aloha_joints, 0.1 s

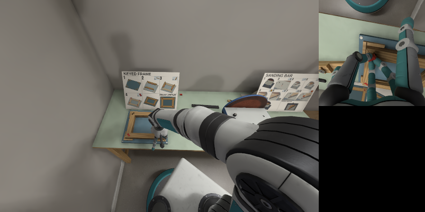R joints -71 15 125 -10 39 -3, 221 396 57, 11 -2 -99, 15 99 0, 8, tips 0 -11 147, 98 -32 141, 7 10 147, -7 10 147, -94 -31 143. Torso joints 617. Base. Camera -2 235 735, 47 37 -80, 62 -78 0
[-1.246, 0.268, 2.182, -0.172, 0.676, -0.045, 0.05, 0.000, -0.011, 0.147, 0.098, -0.032, 0.141, 0.007, 0.010, 0.147, -0.007, 0.010, 0.147, -0.094, -0.031, 0.143, 0.617, 0.000, 0.000, 0.000]

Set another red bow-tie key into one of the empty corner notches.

[-1.254, 0.269, 2.185, -0.193, 0.672, -0.029, 0.00, 0.000, -0.005, 0.144, 0.101, -0.033, 0.139, 0.004, 0.006, 0.144, -0.006, 0.004, 0.145, -0.093, -0.031, 0.143, 0.617, 0.000, 0.000, 0.000]
